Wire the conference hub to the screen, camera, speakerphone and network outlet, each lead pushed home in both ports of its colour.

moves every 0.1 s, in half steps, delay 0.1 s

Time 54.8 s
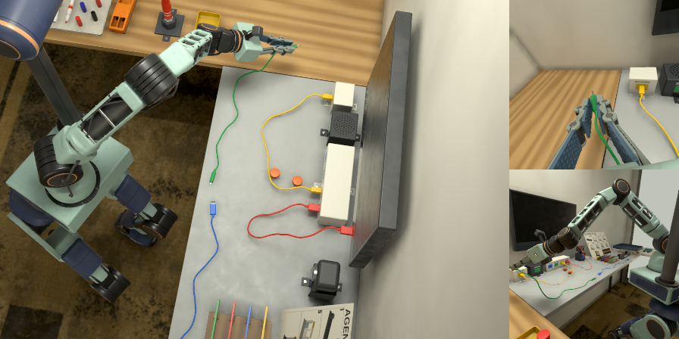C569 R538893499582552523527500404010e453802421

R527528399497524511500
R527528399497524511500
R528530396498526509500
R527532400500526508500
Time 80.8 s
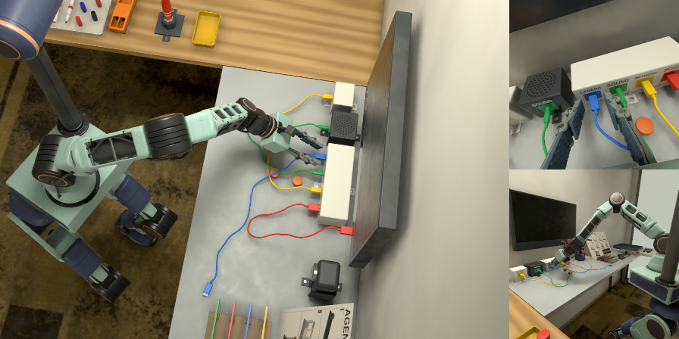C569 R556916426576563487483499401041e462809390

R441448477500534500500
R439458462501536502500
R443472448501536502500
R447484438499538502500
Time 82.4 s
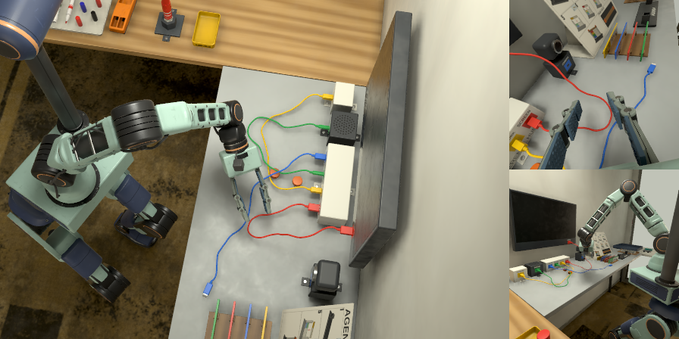C569 R512903375526565428406500466051e448793388

R453502430501536502500
R453500430501536502500
R453500430500536500500
R452500428500536500504
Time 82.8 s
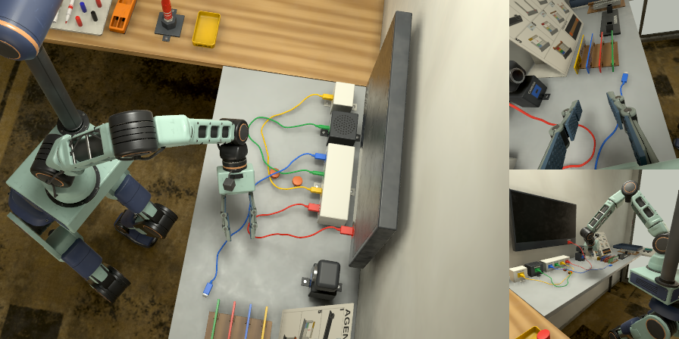C569 R501903360506565424400500492051e447793382

R453506430500536500500
R453512430500536500500
R456526434500536500500
R462538440500534500500e519530459
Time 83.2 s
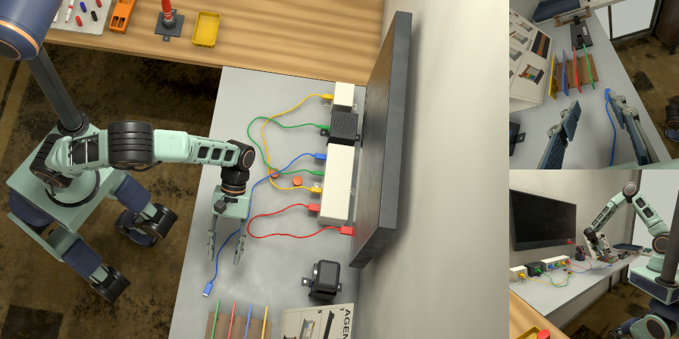C569 R491904344485565426402500519056e446794377

R470546455500530500500
R481546470500524500500
R491536482500514500500
R495524491500506500500
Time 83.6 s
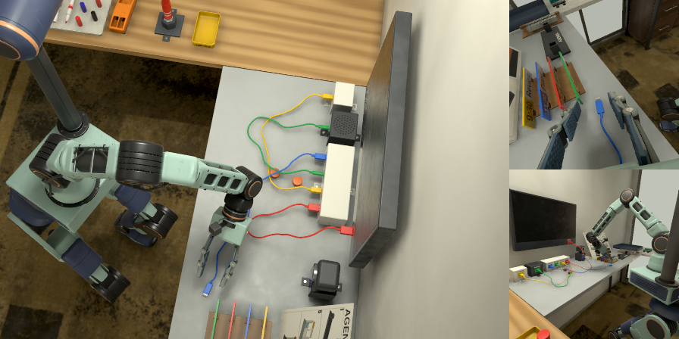C569 R484913334469565431409500541055e451801369

R497512497
hold
R500500500
hold
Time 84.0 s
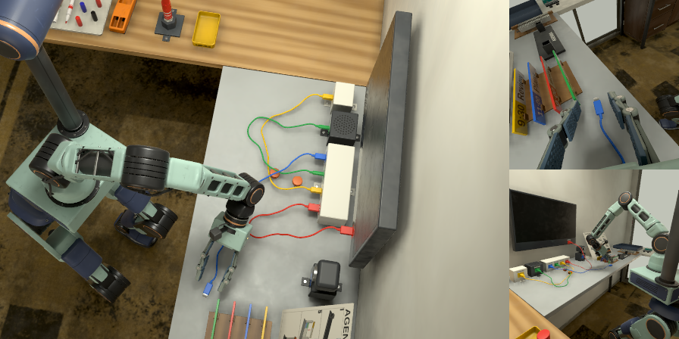C569 R483917333467565432410500544055e453803368

R500502500500500500486
R498514501500496500500
R496528499500494500476
R493538498500494500500
R494540495502496499500
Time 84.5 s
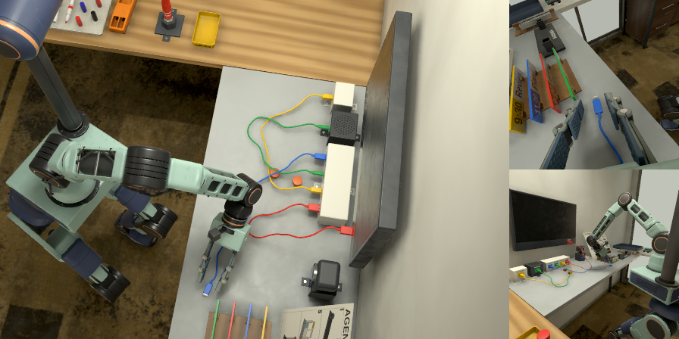C569 R483920333469565431409500542037e453804368

R496532495
R497520497
R499508498
hold
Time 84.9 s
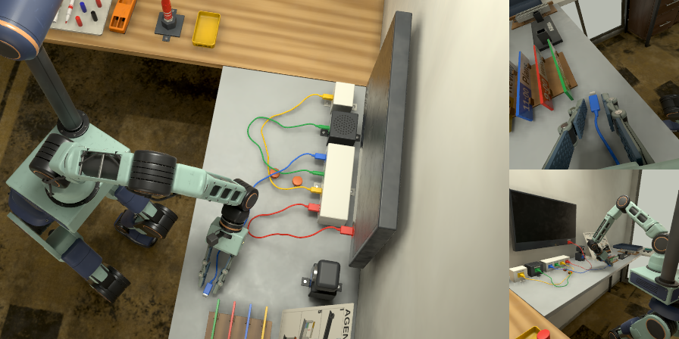C569 R482926332470566431408500540031e456808367

R500502500500498500500
R500502500500498500490
R502502499500500500490
R502502499500500500490
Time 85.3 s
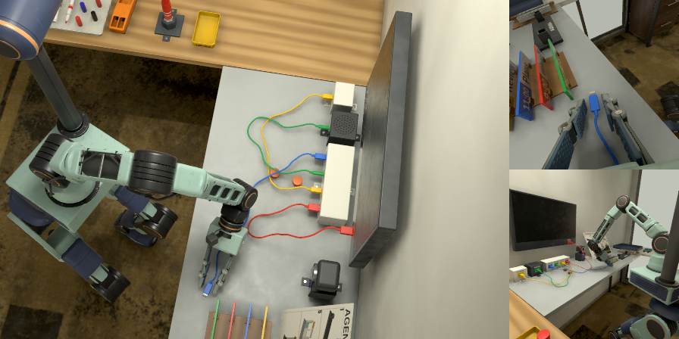C569 R482926332470566431408500539031e456808367

R502502499500500500490
R500502500500500500490
R500502500500500500483
hold
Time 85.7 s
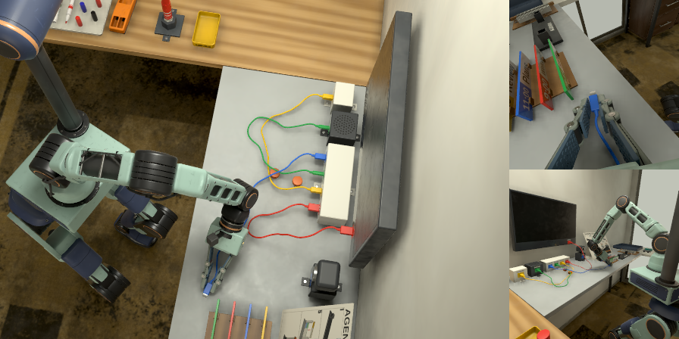C569 R482927332470565431408500540016e456808367

hold
hold
hold
R502490499500498500500
R504476501500492500500
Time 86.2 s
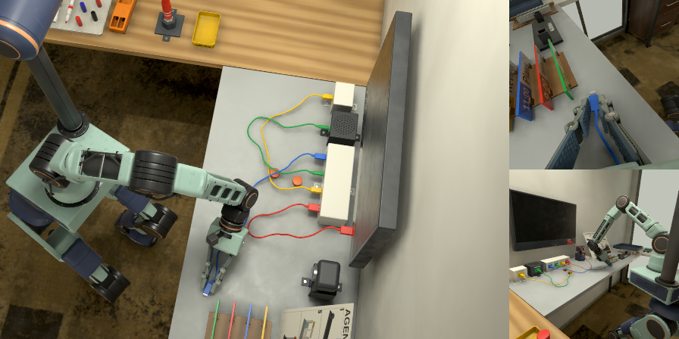C569 R482927332470565431408500540016e456808367

R506464500500482500500
R508458500500472500500
R512456499500466500500
R515454500500464500500
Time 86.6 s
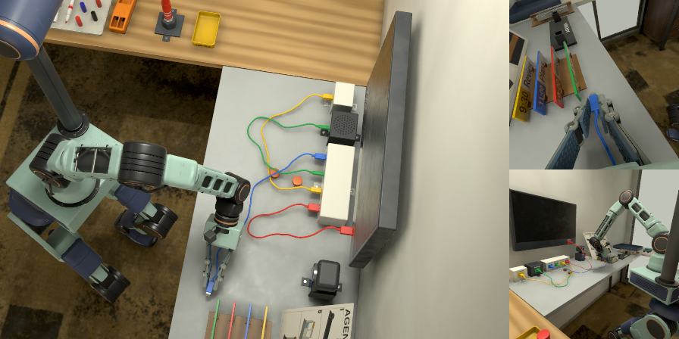C569 R484919332482566427403500524016e451801369

R520456503500462500500
R526458503500462500500
R530462502500462500500e456466506
R534468503500464500500
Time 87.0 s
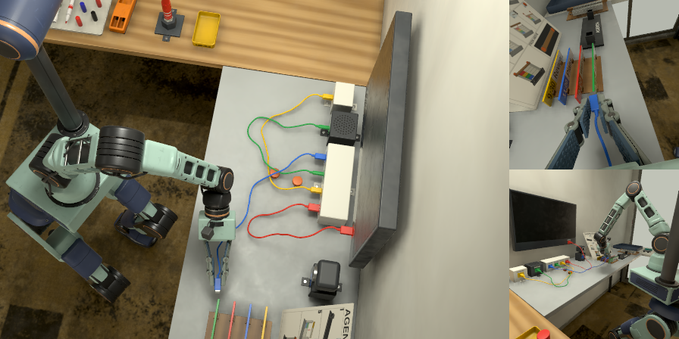C569 R488909332503566425400500496016e441791373

R538474503499464498500
R545478506499462498500
R545484506500462500500
R547488505500462500500
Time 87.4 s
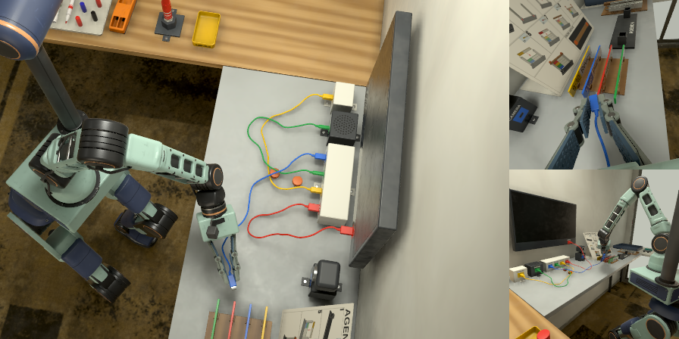C569 R497904333524565428405500468016e433786374

R547494505500464500500
R549498504499464498500
R549500504499462498500
R547502505499462498500
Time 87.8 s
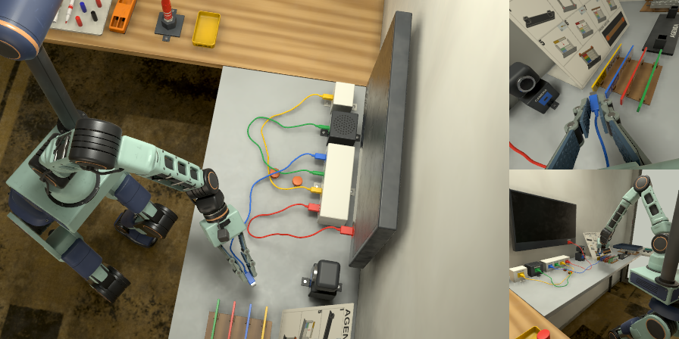C569 R508903335543565438418500443016e430784373

R547506505500462500500
R547508503500462500500
R549512503499462498500
R547516503501462498500
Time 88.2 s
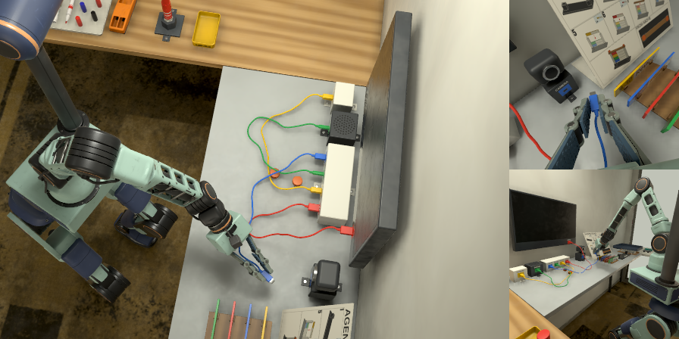C569 R518904336559565452437499422016e429785368

R542518502502462499500
R542522500500462500500
R541526498499462498500
R539528499501464498500
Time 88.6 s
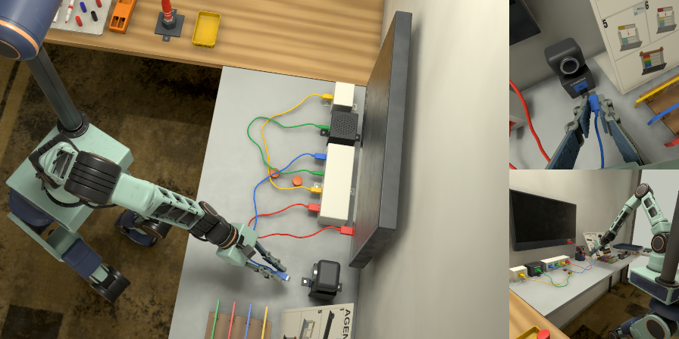C569 R527909336570566471462499408016e429790357

R530524497501468498500
R524522497499474498500
R520518496499484498500
R514516498
